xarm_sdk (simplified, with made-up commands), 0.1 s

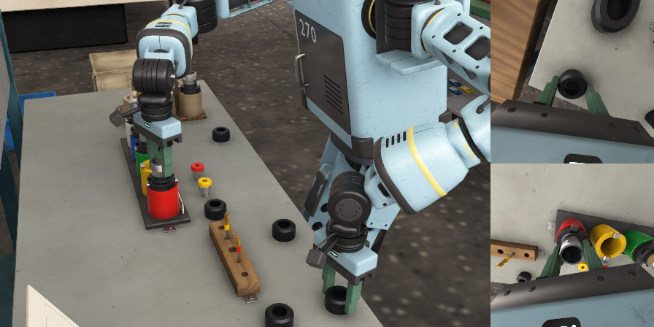R 490 90 125, 0 0 -100, 39 -92 0, 40. L 246 486 25, 0 0 -100, 27 -96 0, 49. Base. Camera 650 1185 727, -27 -84 -48, -95 31 0
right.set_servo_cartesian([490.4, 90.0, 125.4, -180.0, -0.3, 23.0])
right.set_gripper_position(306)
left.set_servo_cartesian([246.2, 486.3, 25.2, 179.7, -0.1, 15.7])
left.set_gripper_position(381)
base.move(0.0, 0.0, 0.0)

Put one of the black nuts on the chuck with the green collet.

right.set_servo_cartesian([490.4, 90.0, 123.4, -180.1, -0.3, 23.0])
right.set_gripper_position(484)
left.set_servo_cartesian([254.0, 468.0, 46.2, 179.7, -0.1, 18.7])
left.set_gripper_position(311)
